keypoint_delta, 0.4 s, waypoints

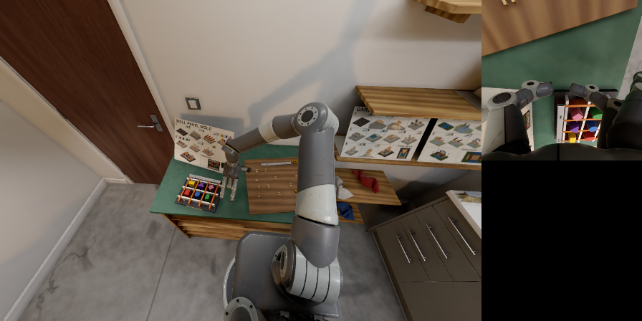R -47 852 490, -2 100 -8, -24 -8 -97, 28, tips 0 -27 158, 30 125 156, 0 24 160, -30 125 157. Base. Camera 1792, 0 79 61, 100 0 0

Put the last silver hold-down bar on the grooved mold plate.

R605500553513500500476500508t500500500i500500500m500500500r500500500 B500500500
